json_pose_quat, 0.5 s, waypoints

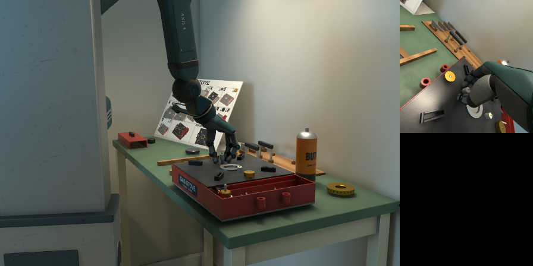R 260 -392 84, 1 -1 -100, 41 -91 1, 20, tips 15 30 124, 21 64 125, 4 65 125. Base. Camera -884 -232 383, 98 -9 -19, -9 -100 -1
{"arm": {"position": [0.260, -0.392, 0.084], "rotation": [0.005, 0.977, 0.211, 0.006], "gripper": 0.020, "thumb": [0.015, 0.030, 0.124], "index": [0.021, 0.064, 0.125], "middle": [0.004, 0.065, 0.125]}, "base": [0.000, 0.000, 0.000]}

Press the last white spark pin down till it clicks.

{"arm": {"position": [0.262, -0.394, 0.102], "index": [0.021, 0.065, 0.125], "middle": [0.004, 0.065, 0.126]}}
